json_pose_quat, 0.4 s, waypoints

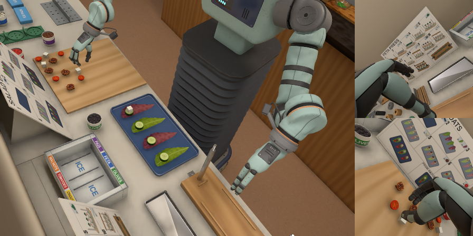R 455 -343 92, 0 1 -100, 100 -6 0, 24, tips 13 21 105, 17 57 105, 3 58 105. L 506 401 286, 0 0 -100, -100 0 0, 81, tips 13 10 103, 18 -89 104, 3 -90 105. Base. Camera 963 445 908, -55 -34 -76, -68 71 17
{"right": {"position": [0.455, -0.343, 0.092], "rotation": [0.001, -0.728, -0.686, -0.003], "gripper": 0.024, "thumb": [0.013, 0.021, 0.105], "index": [0.017, 0.057, 0.105], "middle": [0.003, 0.058, 0.105]}, "left": {"position": [0.506, 0.401, 0.286], "rotation": [0.001, 0.707, -0.707, -0.001], "gripper": 0.081, "thumb": [0.013, 0.010, 0.103], "index": [0.018, -0.089, 0.104], "middle": [0.003, -0.090, 0.105]}, "base": [0.000, 0.000, 0.000]}

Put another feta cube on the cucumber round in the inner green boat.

{"right": {"position": [0.458, -0.375, 0.085], "rotation": [0.001, -0.727, -0.686, -0.003], "gripper": 0.023, "thumb": [0.012, 0.021, 0.105], "index": [0.017, 0.058, 0.105], "middle": [0.003, 0.057, 0.105]}}
